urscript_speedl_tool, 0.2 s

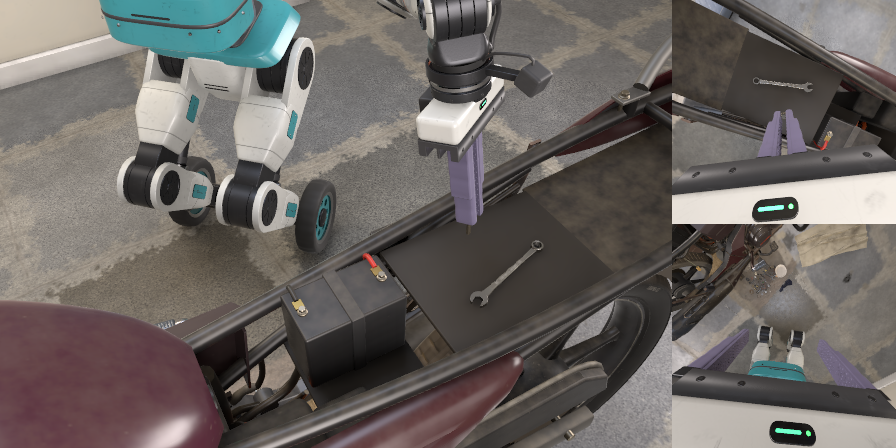R -440 312 863, 0 100 0, -95 0 31, 128. L 136 552 550, 14 98 -11, -53 -2 -85, 9. Camera 1354, -4 72 69, 100 5 0

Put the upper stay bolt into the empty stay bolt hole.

speedl(in_tool([0.000, 0.000, 0.000, 0.00, 0.00, 0.00]), a=5) # right
rq_move(0) # right
speedl(in_tool([-0.058, -0.018, -0.049, -0.31, 0.42, -0.34]), a=5) # left
rq_move(255) # left
